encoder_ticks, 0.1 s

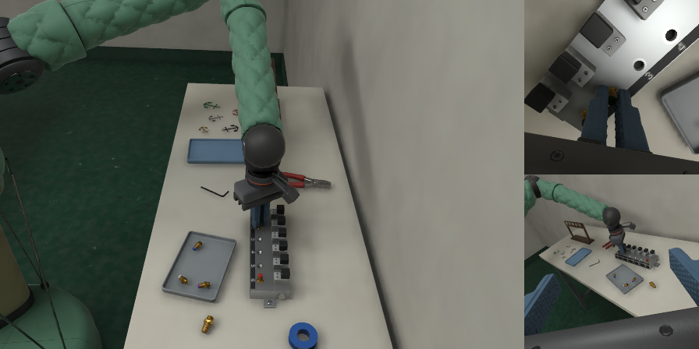R joints 47 24 -10 119 -74 82 -14, 648 -92 1227, -5 98 -19, 100 3 -9, 110. L joints -37 108 18 119 93 -65 -158, 600 511 848, 0 0 -100, -26 -97 0, 9. Torso joints 596. Camera 1085 -32 1563, -52 58 -62, 72 69 5
2585,2317,1936,3400,1207,2979,1884,110,1632,3277,2250,3406,3103,1309,253,9,596

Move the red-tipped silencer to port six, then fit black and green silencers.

2585,2317,1936,3400,1208,2979,1884,110,1633,3275,2248,3406,3103,1307,257,24,596
